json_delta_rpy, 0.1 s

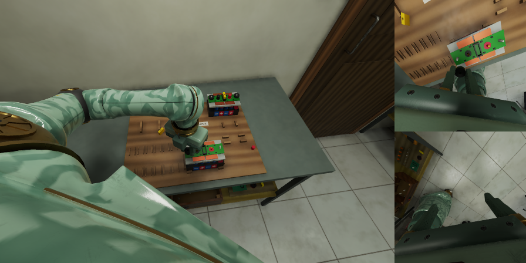R 355 -434 145, 0 0 -100, 0 -100 0, 110. L 321 203 138, 0 -1 -100, 7 -100 1, 24. Base. Head 32 55. Camera 118 39 608, 49 31 -82, 54 -84 0

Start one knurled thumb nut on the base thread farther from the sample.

{"left": {"position": {"x": 1.6, "y": 2.1, "z": -5.1}, "rotation": {"roll": -0.1, "pitch": -0.1, "yaw": -0.8}, "grip": 0.00}}
